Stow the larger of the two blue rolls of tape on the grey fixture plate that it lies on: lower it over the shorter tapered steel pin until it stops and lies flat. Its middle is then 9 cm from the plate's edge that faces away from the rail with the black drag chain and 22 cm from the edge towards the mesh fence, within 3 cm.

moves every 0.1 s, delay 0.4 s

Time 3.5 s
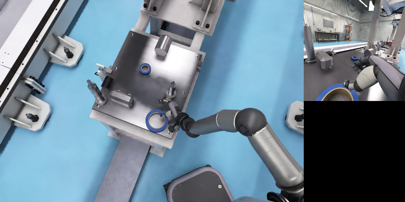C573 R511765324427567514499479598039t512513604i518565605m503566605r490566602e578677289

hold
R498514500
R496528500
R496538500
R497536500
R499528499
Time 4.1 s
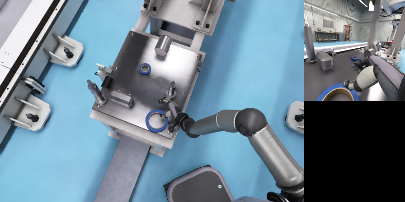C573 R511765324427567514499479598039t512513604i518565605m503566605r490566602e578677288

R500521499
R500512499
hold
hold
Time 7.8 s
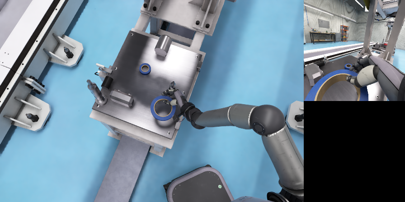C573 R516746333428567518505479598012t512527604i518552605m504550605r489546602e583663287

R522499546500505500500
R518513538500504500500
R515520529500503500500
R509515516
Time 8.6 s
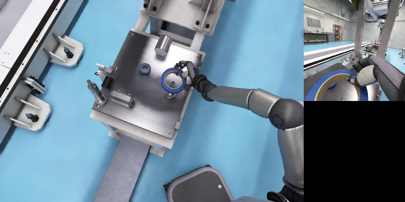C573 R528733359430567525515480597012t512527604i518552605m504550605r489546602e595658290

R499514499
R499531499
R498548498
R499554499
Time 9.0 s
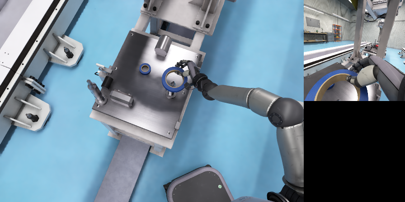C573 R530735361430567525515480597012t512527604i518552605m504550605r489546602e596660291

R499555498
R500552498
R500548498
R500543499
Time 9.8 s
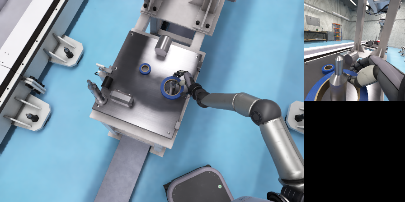C573 R529764361430567525515480597012t512527604i518552605m504550605r489546602e592681297

R500518499500501500500
R500514499
R500508499
hold
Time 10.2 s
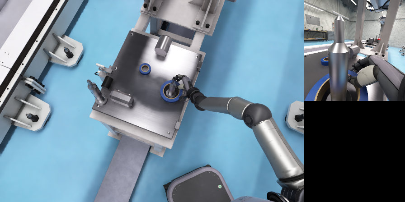C573 R529775361430567525515480597012t512527604i518552605m504550605r489546602e591693297

hold
hold
hold
hold
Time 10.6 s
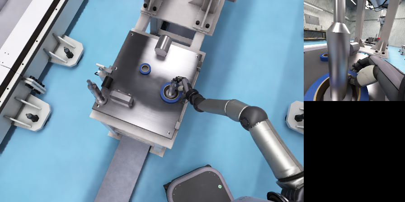C573 R529780361430567526516480597011t513527604i518553605m504550605r489546602e590699296

Rt501508498i500496499m500497499
R500500500t499500500i500499500m500499500r500499500
R500500501t500498500i500501500m500502500r500502500
R500500502t500497500i500503500m500503500r500503500
R500499502t500497500i500504500m500504500r500505500
R500497502t500493500i500508500m500510500r499511500
R501488502t500485500i500516500m500516500r500522500
R503477503t500477499i500519500m500520500r500524500
R508464503t499478499i500512500r501517500
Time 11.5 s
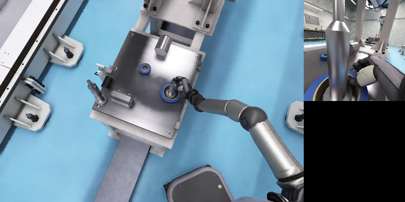C573 R529781362430567526516480597016t513525604i518555605m504551605r489547601e590700296

R513454504t499487499r501509500
R522447504t500498500
R530444504t500503501r500501500e525446502
R538445503
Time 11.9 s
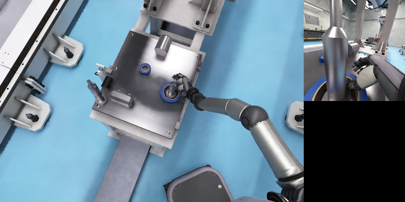C573 R530778363430567526516480597045t513511605i518570605m504568606r489568602e591697297

R542448502
R542455501t500501500
R538463500
R526476499
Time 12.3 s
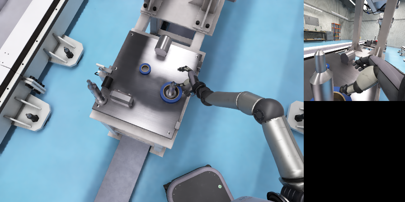C573 R536762364430567526516480597062t513501604i518575605m504575605r490576602e597681298

R513488499
hold
hold
hold
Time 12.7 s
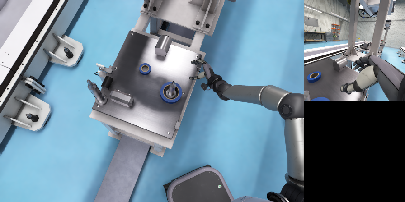C573 R550746365430567526516480597060t513503605i518575605m504575605r490576602e610666297

hold
hold
hold
hold
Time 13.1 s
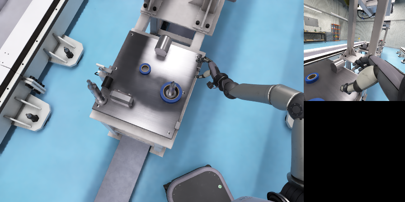C573 R553743366430567526516480597060t513503605i518575605m504575605r490576602e613664296

hold
hold
hold
hold
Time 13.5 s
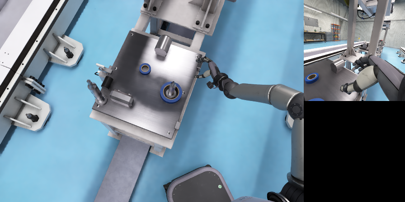C573 R553743366430567526516480597060t513503605i518575605m504575605r490576602e613664296

hold
hold
hold
hold
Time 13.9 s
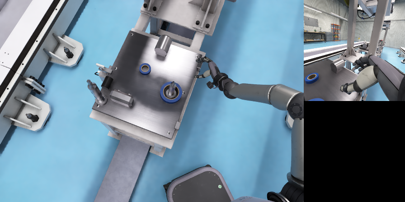C573 R553743366430567526516480597060t513503605i518575605m504575605r490576602e613664296

done
